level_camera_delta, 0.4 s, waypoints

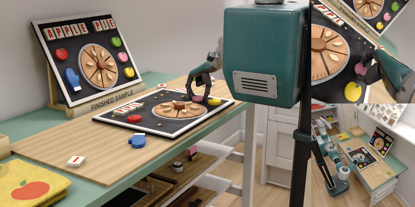R 148 441 1462, -4 100 -1, -82 -3 57, 35, tips 15 21 124, 24 71 125, 7 71 125, -10 42 56, -22 41 51. Base. Camera 480, -1 30 95, 100 2 0

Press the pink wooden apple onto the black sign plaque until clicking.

R500503500501500500486t501515497i499492498m499492498r500499501l501499501 B500500500
